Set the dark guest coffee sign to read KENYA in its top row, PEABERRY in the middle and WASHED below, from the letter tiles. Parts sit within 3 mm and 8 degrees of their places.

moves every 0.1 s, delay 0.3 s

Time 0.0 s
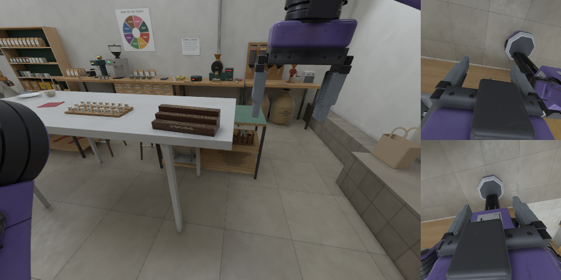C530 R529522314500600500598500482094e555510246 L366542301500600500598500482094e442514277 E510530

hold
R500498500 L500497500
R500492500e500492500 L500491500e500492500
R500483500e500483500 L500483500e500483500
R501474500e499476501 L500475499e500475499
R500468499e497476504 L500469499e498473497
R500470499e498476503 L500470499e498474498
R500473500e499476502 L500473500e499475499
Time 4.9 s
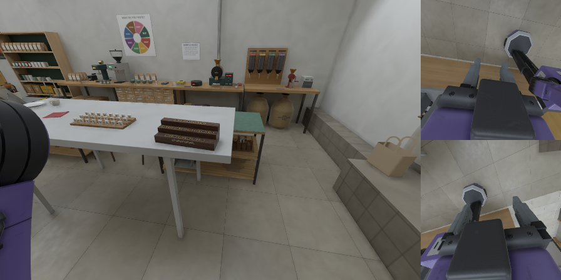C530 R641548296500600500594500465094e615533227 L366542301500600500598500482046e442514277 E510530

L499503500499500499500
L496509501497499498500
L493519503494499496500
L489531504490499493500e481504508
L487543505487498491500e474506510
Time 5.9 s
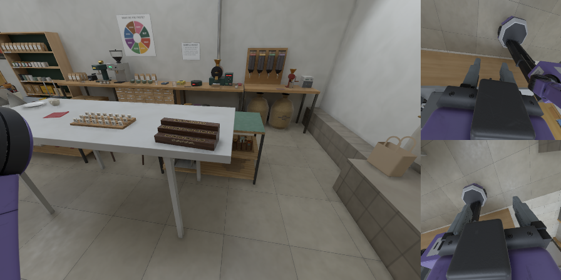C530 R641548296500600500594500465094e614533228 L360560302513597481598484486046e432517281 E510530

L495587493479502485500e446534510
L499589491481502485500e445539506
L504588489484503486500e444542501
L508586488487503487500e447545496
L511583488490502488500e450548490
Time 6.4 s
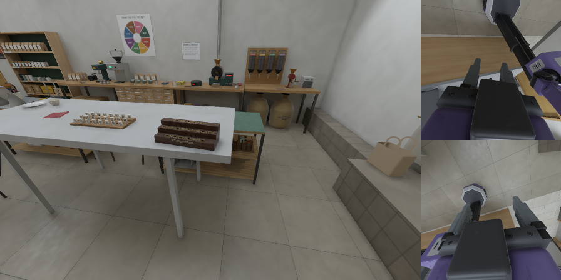C530 R641548296500600500594500465094e614533227 L356597301534580450591458496046e410528288 E510530

L513578487493501489500e453551485
L513572488497499491500e457550479
L513566489500497493500e462549475
L511559490502495495500e467546469
L509552489503493497500e470546467
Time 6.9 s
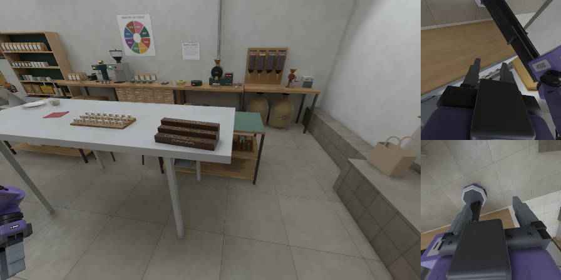C530 R641548296500600500594500465094e615533227 L360635295547560435580440503046e386550286 E510530

L505545490504491499500e476541467
L502539491504490500500e481536466
L499534491504489501500e487533467
L497528491504489502500e489529469
L495523491503490503500e492524472
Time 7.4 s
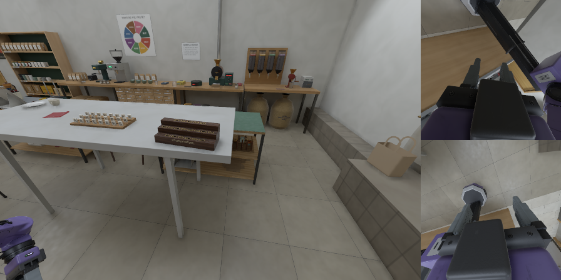C530 R641548296500600500594500465094e615533228 L364660290557558442575435509046e371571273 E510530

L494518493503491503500e494519477
L495514493502493502500e496515482
L496509495501495501500e499509488
L497505497500497501500
hold
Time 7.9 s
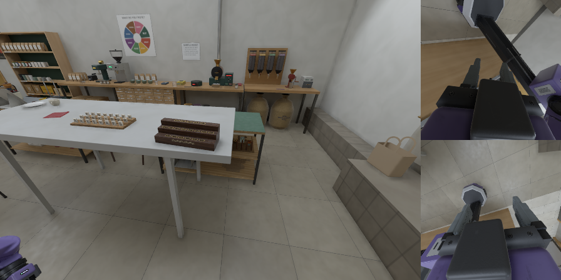C530 R641548296500600500594500465094e615534227 L363672286564562454575436517046e366584259 E510530

hold
hold
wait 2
L501501500500499500500
L501501499501498500500
L501502499
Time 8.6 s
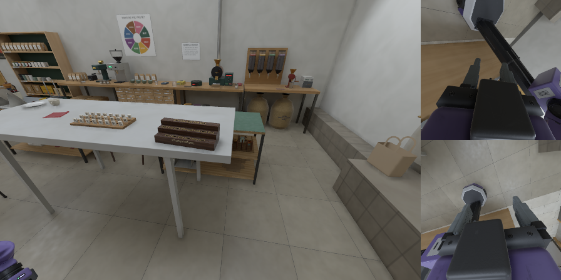C530 R641548296500600500594500465094e614533227 L361673285564563457575437520046e366586257 E510530

L500501498501497500500
L499501499502496500500
L497500497502494501500e498504484
L494498496503493502500
L489494495503492504500e498498477
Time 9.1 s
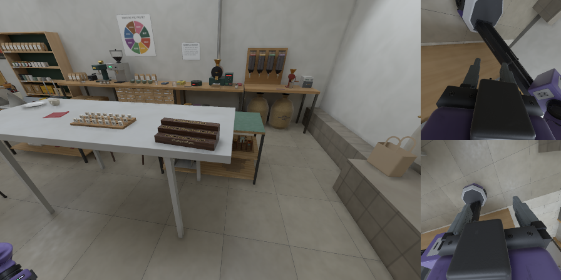C530 R641548296500600500594500465094e615533228 L362674285566564460574437521046e365587255 E510530

L484490495503491505500e499497475
L477485493503490507500e498494476
L471480492504489509500e499489472
L465474491504488511500e499484473
L460467490504488513500e500480473
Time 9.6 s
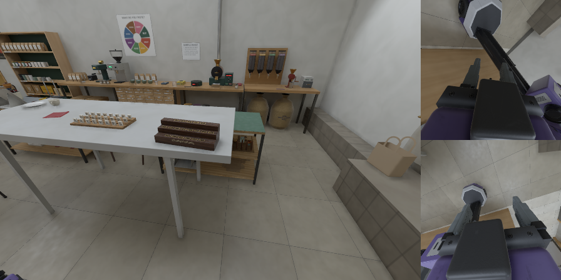C530 R641548296500600500594500465094e615533228 L357672283566569471575440528046e365588245 E510530

L455459489503489515500e502478473
Re500500501 L453451488503489517500e503475474
L452444489503490518500e505472476
L453438490503491520500e506469478
L456434493503493520500e507467483
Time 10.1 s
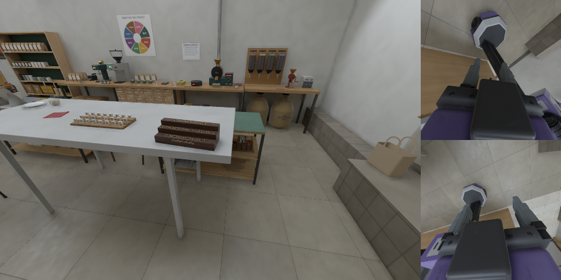C530 R641548296500600500594500465094e615533227 L340657279555582487579453538046e364581233 E510530

L461432495502493520500e509464486
L467432498502495520500e509466489
L473434500502496519500e509468492
L478439502502497517500e509472494
L484446503501498514500e509475497
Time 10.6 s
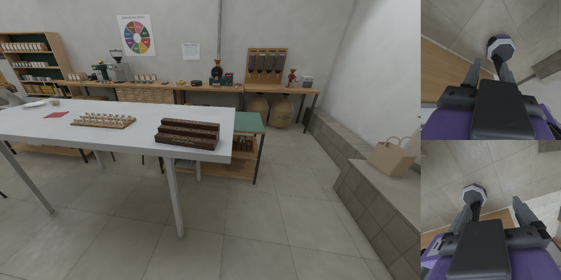C530 R641548296500600500594500465094e615533228 L319628275528596497585477548046e367567223 E510530

L489455504501499512500
L493466504501500509500
L495477503501500506500
L497488502500500503500
hold
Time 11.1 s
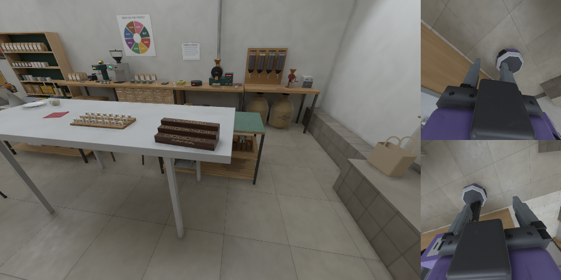C530 R641548296500600500594500465094e615533227 L311603276504600500586496550046e371554221 E510530

hold
hold
hold
hold
E509504
E533515
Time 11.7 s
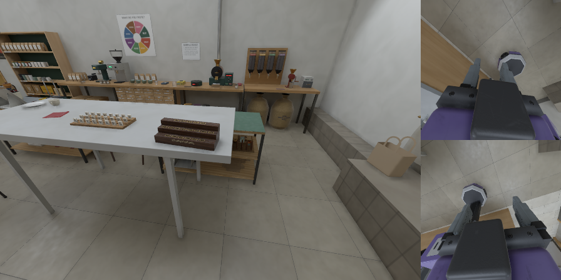C530 R641548296500600500594500465094e615533227 L310598277500600500586500550046e372552221 E510530

E566531
E596545
E611552
E605549
E578536
hold
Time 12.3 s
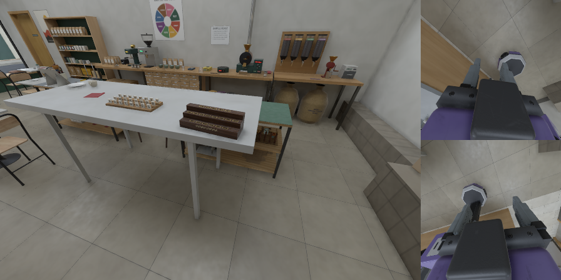C535 R653546265500600500585500447094e612531204 L325596316500600500595500531046e374550248 E523535

hold
hold
hold
hold
hold
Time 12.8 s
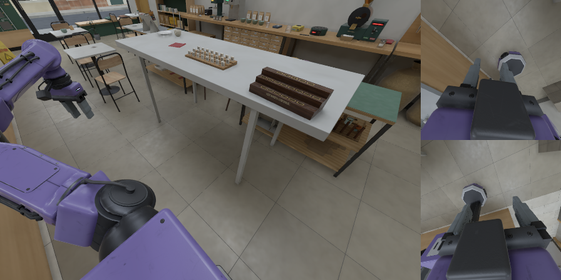C546 R656542206500600500558500419094e595527164 L371592376500600500600500493046e391546295 E545546

hold
B501500502
B504500508
B508500517
L501500501 B513500526
R501500503 L500500501 B518501534
B523501543
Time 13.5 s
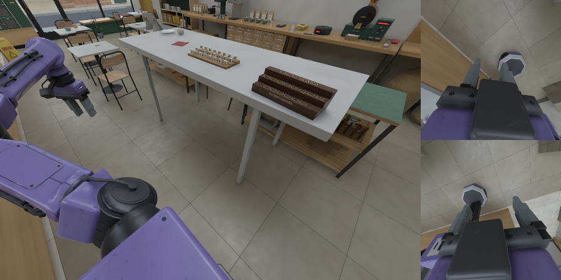C546 R655542205500600500558500418094e595527164 L372592377500600500600500492046e391546297 E545546

R501500503 B526501550
L500501501 B530501557
R500500502 L499501500 B533502564
L499500500500499500500 B536502571
B538503575
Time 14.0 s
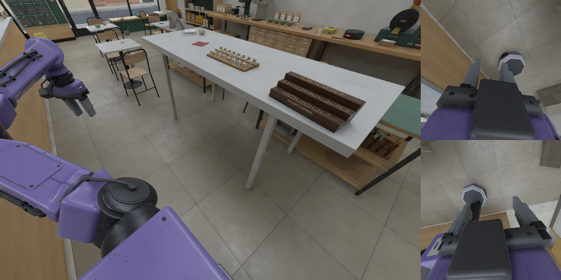C546 R655542205500600500558500418094e594527164 L372592377500600500600500492046e391546296 E545546

R500500502 L500501501 B541503578
L499501500 B543503581
B543503582
B544504585
B544504586
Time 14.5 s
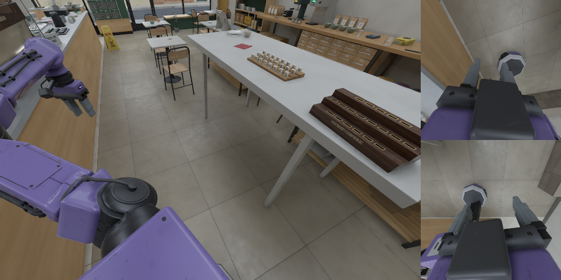C546 R655542205500600500558500418094e594527164 L371592377500600500600500493046e391546296 E545546

B544504584
B543504581
B542503579
B540503576
B538503572
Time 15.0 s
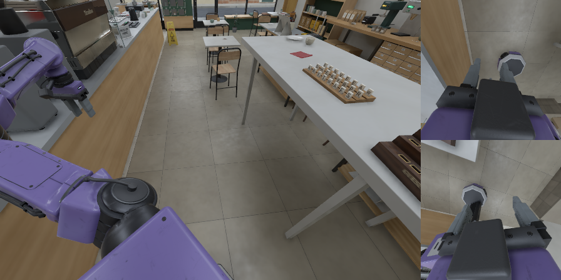C546 R655542205500600500558500418094e594527164 L371592377500600500600500493046e391546296 E545546

B535503568
L499500500 B531502560
B528502553
L500500500 B524502546
R499500497 B520502539
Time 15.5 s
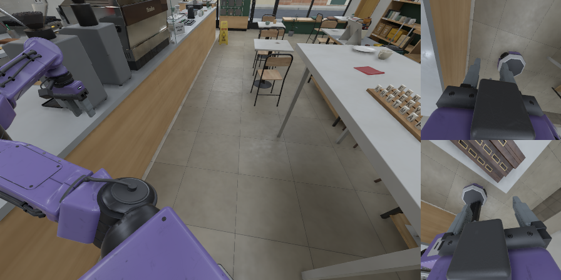C546 R655542205500600500558500418094e594527164 L371592376500600500600500493046e390546295 E545546

B516501529
L500499499 B512501521
B507501514
R499499497 L501499500
R499499497 B505501500
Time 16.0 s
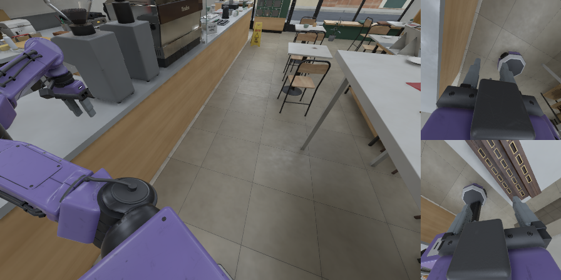C546 R655542205500600500558500418094e594527163 L372592377500600500600500493046e391546295 E545546

B512501496
B521501491
L504501503500501501500 B529500485
B538500479
L504500502 B545499475
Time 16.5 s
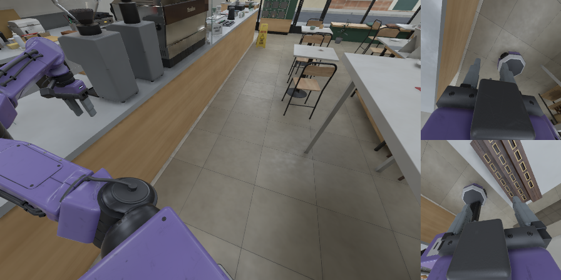C546 R655541205500600501558500418094e595527165 L372592378501600500600499493046e392546297 E545546

R502501500 B551499473
B557498470
B562498470
L502500502 B566498468
L502500502 B570497468
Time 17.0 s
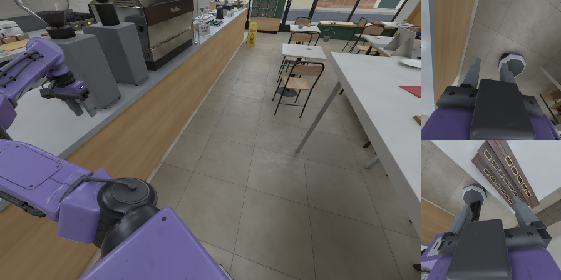C546 R655542205500600500558500418094e595527163 L372592377500600500600500492046e391546296 E545546

B573497466
B574497467
B574497468
B574497468
B573497469
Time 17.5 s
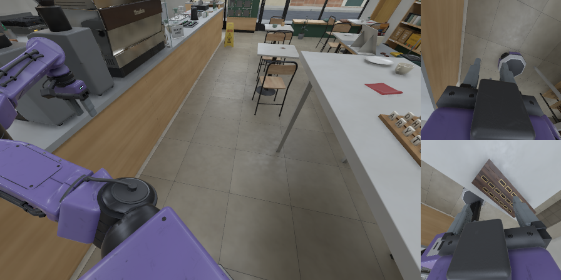C546 R655542205500600500558500418094e595527163 L372592377500600500600500492046e391546296 E545546

R500500499 B571497471
B567497473
B563498476
B558498479
B552498480
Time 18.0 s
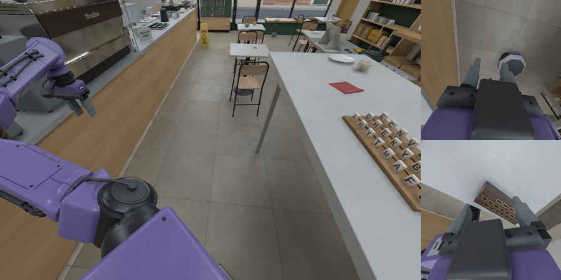C546 R655542205500600500558500418094e594527163 L372592377500600500600500492046e391546296 E545546

B546498482
R499499499 L498500498 B539499486
B531499490
B523499493
B515499495
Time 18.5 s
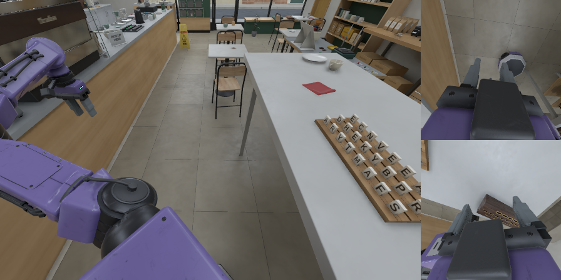C546 R655542204500600500558500418094e595527164 L372592377499600500600500492046e393546298 E545546

B507499498
B501499496
B499499489
B499499480
B500499472
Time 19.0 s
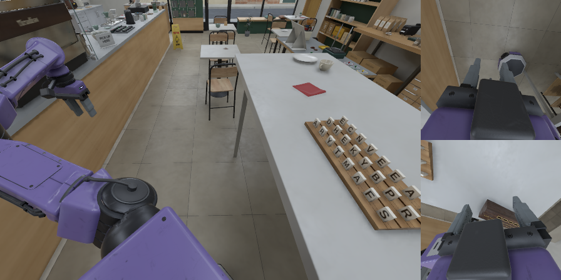C546 R655542205500600500558500418094e594527163 L372592377499600500600501492046e390546295 E545546

R502501500 L503499501 B500499466
R501501499 B500499459
B500499453
B500499446
R500500498500501500500 L500500500 B500499440
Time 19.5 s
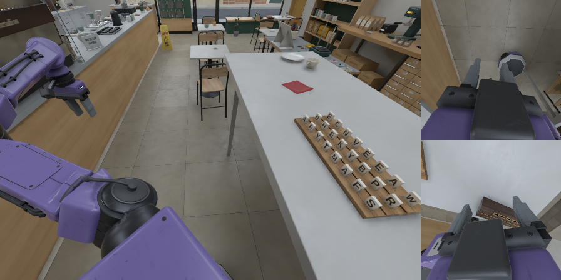C546 R655542205500600500558500418094e594527163 L372592377500600500600500492046e391546296 E545546

B500499435
B500499430
B499499426
L501500500 B499499422
R499499498 B499499418
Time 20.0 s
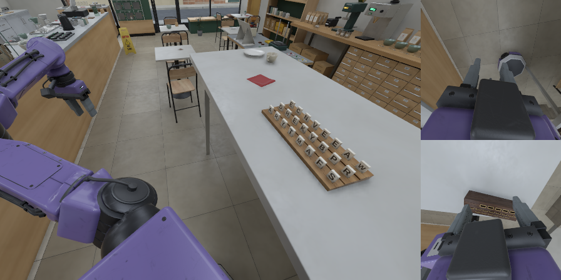C546 R655542204500600500557500418094e594527163 L373592377500600500600500492046e391546296 E545546

B500499415
B500499414
B499499414
B499499413
B499499412
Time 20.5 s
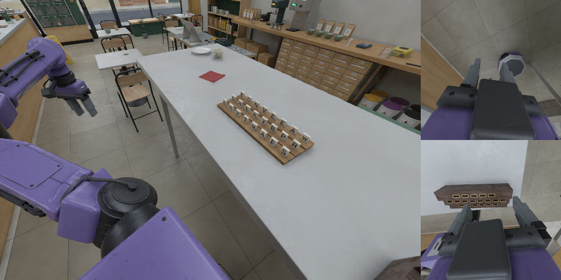C546 R655542204500600500557500418094e594527163 L373592378500600500600500492046e391546296 E545546

L500499499 B499499413
B499499416
B499499418
B499498421
L499500500 B499498425
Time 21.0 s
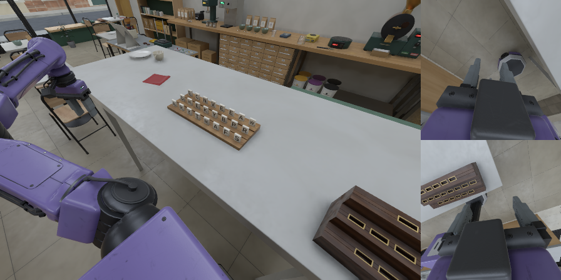C546 R655542204500600500557500418094e594527163 L373592378500600500600500492046e391546296 E545546

B499498429
L499500499 B499498434
B499498439
R500500501 B499498445
L499500500 B499498452
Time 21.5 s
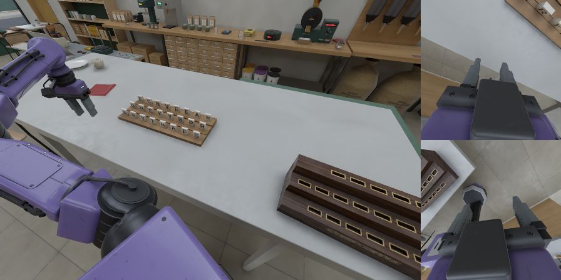C546 R655542204500600500557500418094e594527163 L373592378500600500600500492046e391546296 E545546

B499498459
B500498466
R499500501 L499500499 B500498473
B500498481
L499500499 B500498489
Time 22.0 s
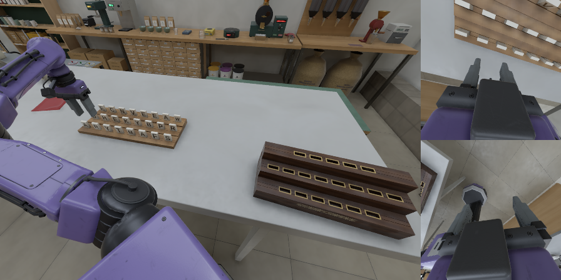C546 R655542204500600500557500418094e594527163 L372592377500600500600500492046e391546296 E545546

R500499501500499500500 L498500499
hold
L499500500
hold
hold
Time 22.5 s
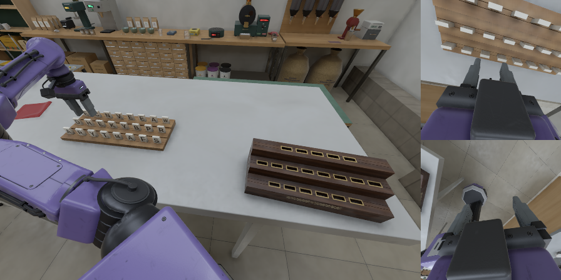C546 R655542205500600500557500418094e594527163 L372592377500600500600500492046e391546296 E545546

L504500503500501500496 B500500500
L509501507
L517501514500502500500
L524503520
L527510522500502500500
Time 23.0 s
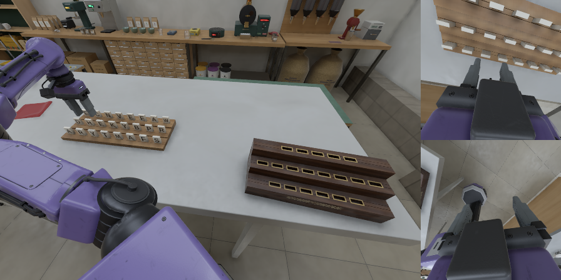C546 R655542205500600500558500418094e594527164 L372592377500600500600500492042e391546296 E545546

L524519520
L516525513500502500500
L509527507
L503522503501502500500
L501515501
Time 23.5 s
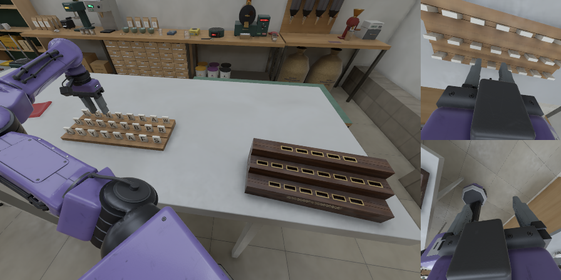C546 R655542205500600500558500418094e594527163 L382595385500600500599500489042e393546302 E545546

L500507500
hold
hold
hold
hold
